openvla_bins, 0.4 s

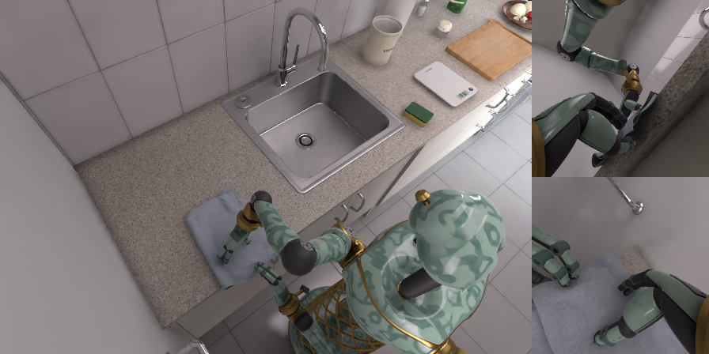R -86 216 968, -6 52 85, -75 54 -38, 71, tips 13 -3 105, 18 81 105, 3 81 105. L -17 267 964, -76 -53 38, 2 56 83, 24, tips 13 -21 104, 17 -58 105, 3 -57 105. Camera 1867, 5 -52 -85

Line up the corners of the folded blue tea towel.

128 128 128 128 128 128 215 127 129 128 127 128 128 128 128 128 129 122 118 128 128 128 77 128 128 128 128 128 128 128 128 128
